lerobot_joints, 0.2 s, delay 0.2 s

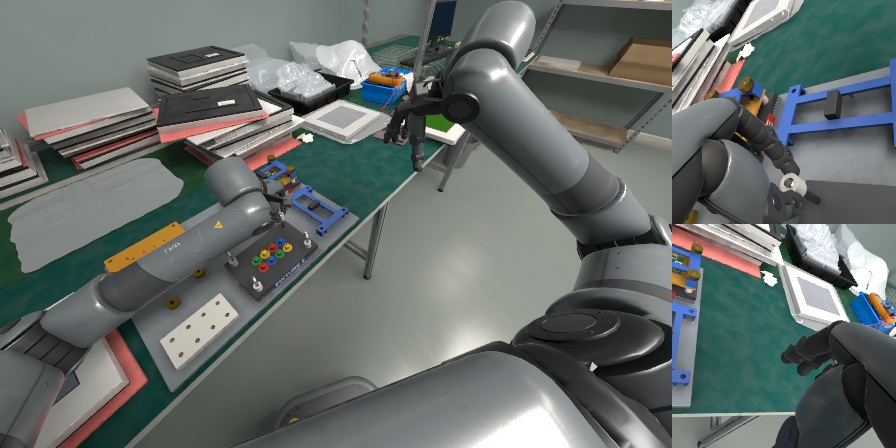R joints 25 71 3 133 67 -97 46, 504 -291 264, 0 0 -100, 100 0 0, 96, tips 17 -13 122, 29 106 123, 6 107 125, -18 107 121. L joints 48 38 -53 115 33 -79 52, 570 3 89, 3 -1 -100, -93 36 -3, 3, tips 16 -32 124, 25 -59 125, 6 -44 63, -13 -42 56. Torso joints 524. Base. Camera 125 -23 526, 63 -19 -75, -29 -96 0
{"right_j1.pos": 24.8, "right_j2.pos": 70.9, "right_j3.pos": 3.2, "right_j4.pos": 132.8, "right_j5.pos": 66.9, "right_j6.pos": -97.0, "right_j7.pos": 45.5, "right_grip.pos": 100, "right_thumb_x.pos": 16.8, "right_thumb_y.pos": -12.7, "right_thumb_z.pos": 121.9, "right_index_x.pos": 29.1, "right_index_y.pos": 106.0, "right_index_z.pos": 123.5, "right_middle_x.pos": 5.6, "right_middle_y.pos": 107.0, "right_middle_z.pos": 124.6, "right_ring_x.pos": -18.0, "right_ring_y.pos": 106.8, "right_ring_z.pos": 121.1, "left_j1.pos": 48.3, "left_j2.pos": 38.3, "left_j3.pos": -52.7, "left_j4.pos": 114.7, "left_j5.pos": 33.2, "left_j6.pos": -79.4, "left_j7.pos": 52.0, "left_grip.pos": 3, "left_thumb_x.pos": 16.2, "left_thumb_y.pos": -32.3, "left_thumb_z.pos": 123.6, "left_index_x.pos": 24.6, "left_index_y.pos": -59.1, "left_index_z.pos": 124.6, "left_middle_x.pos": 5.6, "left_middle_y.pos": -44.2, "left_middle_z.pos": 63.3, "left_ring_x.pos": -13.5, "left_ring_y.pos": -42.0, "left_ring_z.pos": 56.4, "t1.pos": 523.8, "forward.pos": 0.0, "left.pos": 0.0, "turn_left.pos": 0.0}

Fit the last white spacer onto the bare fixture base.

{"right_j1.pos": 24.8, "right_j2.pos": 70.9, "right_j3.pos": 3.3, "right_j4.pos": 132.8, "right_j5.pos": 66.9, "right_j6.pos": -97.0, "right_j7.pos": 45.5, "right_grip.pos": 100, "right_thumb_x.pos": 16.8, "right_thumb_y.pos": -12.7, "right_thumb_z.pos": 121.9, "right_index_x.pos": 29.1, "right_index_y.pos": 105.9, "right_index_z.pos": 123.5, "right_middle_x.pos": 5.6, "right_middle_y.pos": 107.0, "right_middle_z.pos": 124.6, "right_ring_x.pos": -18.0, "right_ring_y.pos": 106.8, "right_ring_z.pos": 121.1, "left_j1.pos": 46.9, "left_j2.pos": 38.2, "left_j3.pos": -53.9, "left_j4.pos": 114.4, "left_j5.pos": 31.4, "left_j6.pos": -78.0, "left_j7.pos": 52.4, "left_grip.pos": 0, "left_thumb_x.pos": 19.0, "left_thumb_y.pos": -42.0, "left_thumb_z.pos": 121.1, "left_index_x.pos": 23.6, "left_index_y.pos": -49.0, "left_index_z.pos": 121.8, "left_middle_x.pos": 5.6, "left_middle_y.pos": -44.3, "left_middle_z.pos": 63.2, "left_ring_x.pos": -13.3, "left_ring_y.pos": -42.0, "left_ring_z.pos": 56.3, "t1.pos": 523.8, "forward.pos": 0.0, "left.pos": 0.0, "turn_left.pos": 0.0}
